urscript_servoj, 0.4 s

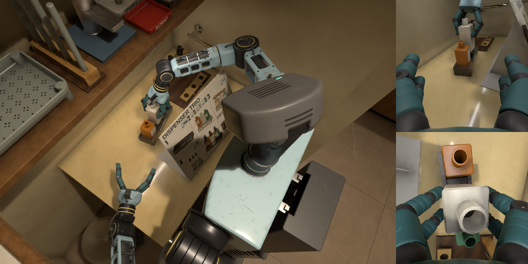R joints 68 50 -85 95 83 -61 38, 513 -166 152, 13 31 -94, 99 6 16, 46, tips 19 -31 131, 19 32 131, -19 31 131, -19 -31 131. L joints 5 58 -50 104 -4 30 123, 408 98 164, 44 -90 -7, -89 -43 -13, 112, tips 19 66 131, 19 -66 131, -19 -66 131, -19 66 131. Torso joints 808. Base. Camera 85 240 1099, 20 -40 -90, -85 -52 4
servoj([1.1801, 0.8725, -1.4756, 1.6507, 1.4492, -1.0688, 0.6545]) # right
rq_move(150) # right
set_thumb([0.019, -0.031, 0.131]) # right
set_index([0.019, 0.032, 0.131]) # right
set_middle([-0.019, 0.031, 0.131]) # right
set_ring([-0.019, -0.031, 0.131]) # right
servoj([0.0814, 1.0141, -0.8714, 1.8208, -0.0617, 0.5322, 2.1383]) # left
rq_move(0) # left
set_thumb([0.019, 0.066, 0.131]) # left
set_index([0.019, -0.066, 0.131]) # left
set_middle([-0.019, -0.066, 0.131]) # left
set_ring([-0.019, 0.066, 0.131]) # left
set_torso([0.808])
set_base([0.000, 0.000, 0.0000])

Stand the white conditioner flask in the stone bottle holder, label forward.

servoj([1.1575, 0.8431, -1.5111, 1.5707, 1.4661, -0.9978, 0.5360]) # right
rq_move(185) # right
set_thumb([0.019, -0.023, 0.129]) # right
set_index([0.019, 0.019, 0.128]) # right
set_middle([-0.019, 0.019, 0.128]) # right
set_ring([-0.019, -0.019, 0.128]) # right
servoj([0.0805, 1.0147, -0.8707, 1.8217, -0.0613, 0.5332, 2.1377]) # left
